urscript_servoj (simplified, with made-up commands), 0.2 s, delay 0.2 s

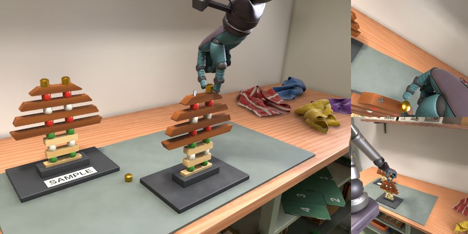R joints -55 26 -47 128 -1 1 34, 469 59 247, 0 0 -100, 97 -26 0, 11, tips 10 28 124, 22 63 125, 7 45 70, -10 42 62, -22 41 56. Torso joints 852. Base. Camera 29 537 394, 71 -62 -33, -64 -77 4
servoj([-0.9635, 0.4545, -0.8154, 2.2378, -0.0237, 0.0135, 0.5862])
rq_move(225)
set_thumb([0.010, 0.028, 0.124])
set_index([0.022, 0.063, 0.125])
set_middle([0.007, 0.045, 0.070])
set_ring([-0.010, 0.042, 0.062])
set_little([-0.022, 0.041, 0.056])
set_torso([0.852])
set_base([0.000, 0.000, 0.0000])

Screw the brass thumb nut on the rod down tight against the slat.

servoj([-0.9594, 0.4555, -0.8124, 2.2382, -0.0241, 0.0114, 0.5857])
rq_move(255)
set_thumb([0.007, 0.041, 0.123])
set_index([0.025, 0.050, 0.123])
set_middle([0.007, 0.045, 0.069])
set_base([0.000, 0.000, -0.0001])
